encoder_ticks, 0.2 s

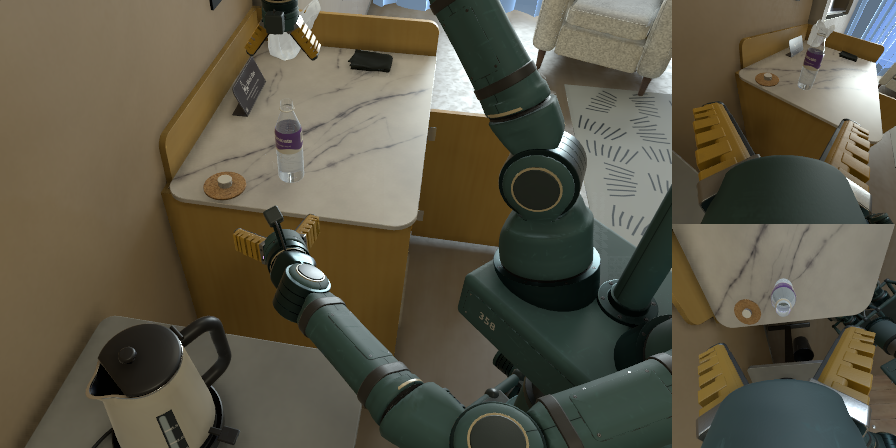R joints 60 16 -18 75 0 69 -124, 194 -732 314, 0 0 -100, -74 68 0, 87. L joints -7 104 68 77 -40 21 -63, 391 -440 171, -29 -93 -24, -95 30 0, 87. Torso joints 111. Camera 690 186 849, -40 -59 -70, -83 56 0
2730,2235,1840,2906,2053,2838,636,87,1974,3228,2820,2929,1594,2282,1328,87,111

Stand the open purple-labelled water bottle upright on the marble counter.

done
